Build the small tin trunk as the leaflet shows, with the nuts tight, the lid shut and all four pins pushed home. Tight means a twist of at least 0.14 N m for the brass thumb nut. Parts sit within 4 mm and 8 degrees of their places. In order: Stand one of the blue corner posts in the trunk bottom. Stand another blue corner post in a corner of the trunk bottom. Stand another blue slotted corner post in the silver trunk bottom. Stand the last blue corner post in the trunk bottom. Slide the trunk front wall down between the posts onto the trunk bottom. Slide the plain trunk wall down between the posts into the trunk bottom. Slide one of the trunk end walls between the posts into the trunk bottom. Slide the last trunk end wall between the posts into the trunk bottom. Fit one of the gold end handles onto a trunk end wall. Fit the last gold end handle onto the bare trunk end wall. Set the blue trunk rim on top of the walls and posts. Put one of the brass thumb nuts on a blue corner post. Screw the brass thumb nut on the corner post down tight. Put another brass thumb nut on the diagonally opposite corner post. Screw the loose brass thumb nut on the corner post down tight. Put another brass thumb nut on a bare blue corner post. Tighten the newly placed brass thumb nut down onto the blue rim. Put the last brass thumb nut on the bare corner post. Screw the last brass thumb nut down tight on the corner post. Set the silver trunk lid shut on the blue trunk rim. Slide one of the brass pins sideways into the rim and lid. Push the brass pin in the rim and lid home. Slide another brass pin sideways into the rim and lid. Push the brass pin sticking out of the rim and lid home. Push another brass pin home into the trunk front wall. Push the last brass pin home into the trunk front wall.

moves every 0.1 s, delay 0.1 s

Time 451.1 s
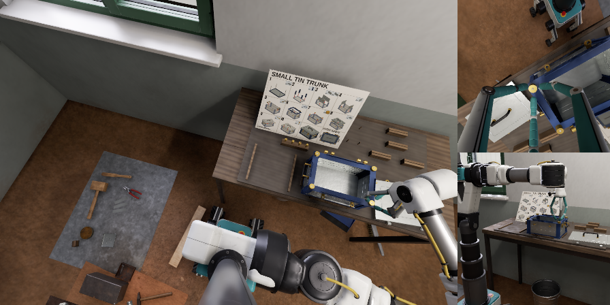C569 R641722287500600500478500598029t500479699i518510699m482510700e637650195

R499510499
R499506499
hold
hold
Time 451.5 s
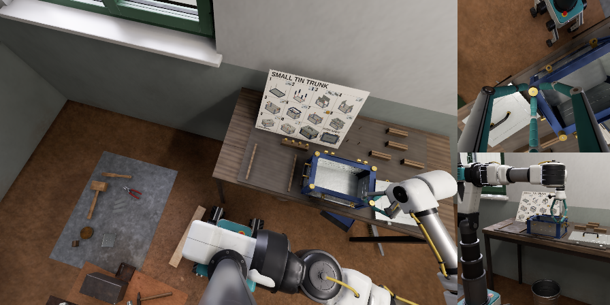C569 R642726286500600499478501598029t500479699i518510699m482510700e637650195

hold
Rt500505500i495498500m505497500
Rt500511500i490495500m510495500
R499499499500500501500t500503499i495498499m505497499
Rt500509496i488493495m513493495
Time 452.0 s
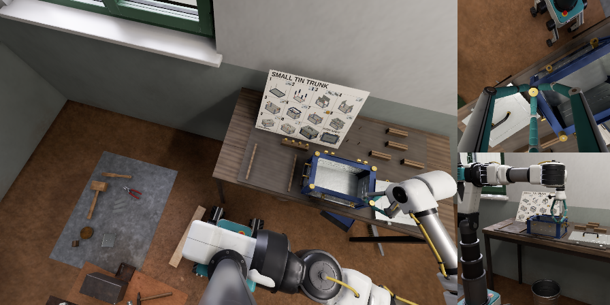C569 R642726286500600499478501598019t500484700i514508699m486508700e637650195

Rt500517492i480488490m522487489
Rt500521492i476486488m526485487
Rt500519493
hold
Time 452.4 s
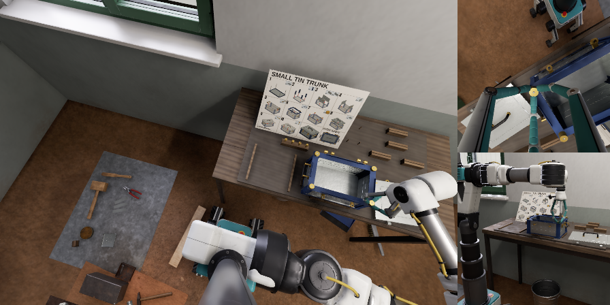C569 R642727286499600499478500598014t500486698i511507698m488507698e637650195

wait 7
R497497500
hold
hold
hold
R498497500500507500500
R498497500500515500500
R498497500500521499500
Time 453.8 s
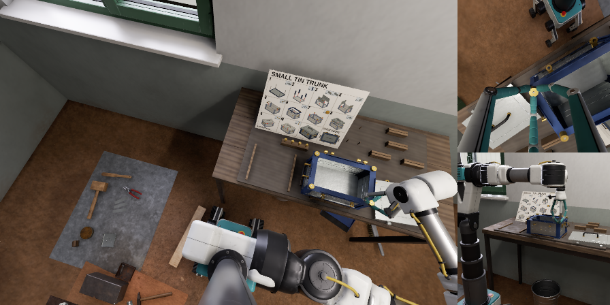C569 R641727286499600499482501598014t500486698i511506698m488507698e637650195

R498497500500523499500
R498497500500523499500t500512497i484493494m517488493
R498497500501523500500i483495494m516487493
R498497500501523500500i482496494m515486493
